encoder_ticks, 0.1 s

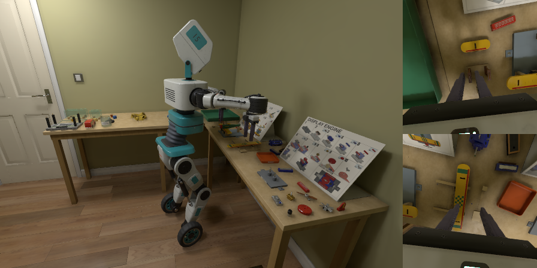R joints 96 68 -101 122 -91 84 -114, 378 -292 86, 0 0 -100, -22 -98 0, 64. L joints 89 40 -99 90 -91 81 -147, 505 211 50, 0 0 -100, -30 -96 0, 30. Torso joints 340. Base. Camera -490 -1144 563, 47 81 -36, 87 -50 2
3140,2821,900,3432,1014,3006,755,64,3060,2502,927,3071,1014,2968,375,30,340,0,0,2048

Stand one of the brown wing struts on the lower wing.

3140,2821,900,3432,1014,3005,755,64,3060,2502,927,3071,1014,2968,375,0,340,0,0,2048
